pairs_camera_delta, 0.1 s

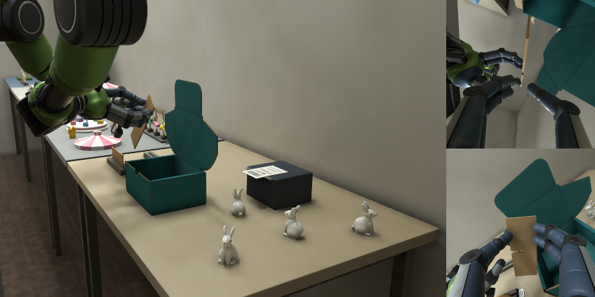R -194 -96 1003, 83 11 54, 32 71 -63, 32, tips 0 -21 145, 12 28 147, -12 28 147. L -217 -102 1068, 49 9 -87, 86 11 50, 22, tips 0 20 145, 12 -19 147, -12 -19 147. Base. Camera 382, 0 -97 -25

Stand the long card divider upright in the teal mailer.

R: position x=+0 y=+0 z=+0 grip=-15 thumb thumb_x=+0 thumb_y=+3 thumb_z=-1 index index_x=+0 index_y=-2 index_z=+0 middle middle_x=+0 middle_y=-3 middle_z=+0 | L: position x=+2 y=+2 z=-2 rotation rx=+0.1 ry=+0.1 rz=-0.2 grip=+1 thumb thumb_x=+0 thumb_y=+0 thumb_z=+0 index index_x=+0 index_y=+0 index_z=+0 middle middle_x=+0 middle_y=+0 middle_z=+0 | base forward=+0 left=+0 turn_left=+0.0
